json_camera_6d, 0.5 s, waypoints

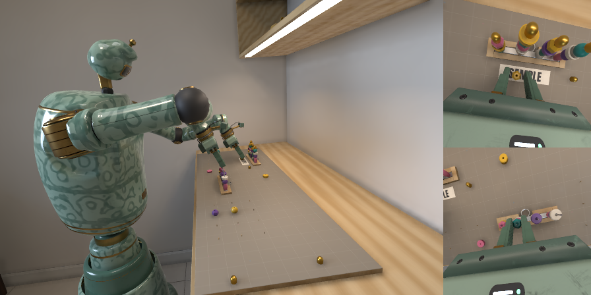R 1 62 931, 48 84 27, 10 25 -96, 17. L 105 39 1217, 55 80 23, 3 25 -97, 30. Base. Camera 391, -8 -96 -25
{"right": {"position": [0.001, 0.062, 0.931], "rotation": [0.871, -0.490, -0.035, 0.101, 0.248, -0.963], "gripper": 0.017}, "left": {"position": [0.105, 0.039, 1.217], "rotation": [0.835, -0.538, -0.112, 0.032, 0.250, -0.968], "gripper": 0.030}, "base": [0.000, 0.000, 0.000]}

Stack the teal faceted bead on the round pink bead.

{"right": {"position": [0.002, 0.070, 0.933], "rotation": [0.872, -0.488, -0.034, 0.101, 0.248, -0.964], "gripper": 0.011}, "left": {"position": [0.106, 0.050, 1.220], "rotation": [0.835, -0.538, -0.113, 0.030, 0.250, -0.968], "gripper": 0.030}, "base": [0.000, 0.000, 0.000]}
